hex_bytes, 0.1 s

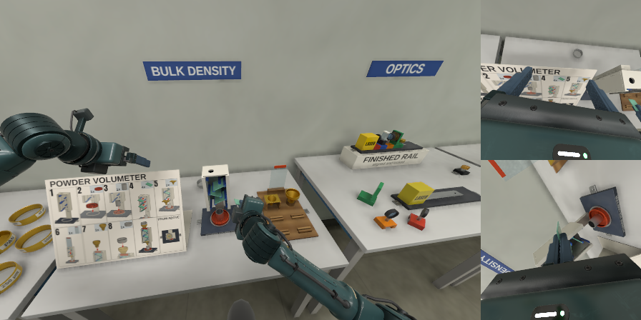R 7 415 369, -17 44 88, -26 84 -48, 1. L -334 262 390, 1 72 70, 100 1 -2, 106. Base. Camera 606, 0 54 84, 100 0 0

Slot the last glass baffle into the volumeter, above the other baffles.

72D7E87DD8DB7CA823FF380080080080080080008E800800800
